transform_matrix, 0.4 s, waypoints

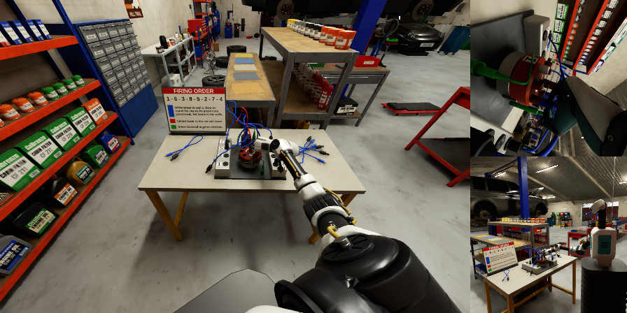R 621 -525 155, 75 -47 -47, 53 85 1, 7, tips 17 31 107, 18 62 107, 6 44 70, -10 41 61, -21 40 55. Base. Head -30 42. Camera 64 -48 725, 64 -37 -67, -50 -87 0
matrix: -0.398 0.530 0.748 0.621 0.255 0.848 -0.465 -0.525 -0.881 0.005 -0.473 0.155; gripper: 0.007; thumb: 0.017 0.031 0.107; index: 0.018 0.062 0.107; middle: 0.006 0.044 0.070; ring: -0.010 0.041 0.061; little: -0.021 0.040 0.055
base: 0.000 0.000 0.000
head: -0.523 0.735

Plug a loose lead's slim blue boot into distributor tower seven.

matrix: -0.393 0.527 0.753 0.613 0.254 0.850 -0.462 -0.520 -0.884 0.010 -0.468 0.163; gripper: 0.021; thumb: 0.017 0.022 0.106; index: 0.017 0.072 0.108; middle: 0.006 0.043 0.074; ring: -0.010 0.041 0.068; little: -0.021 0.039 0.061
base: 0.000 0.000 0.001
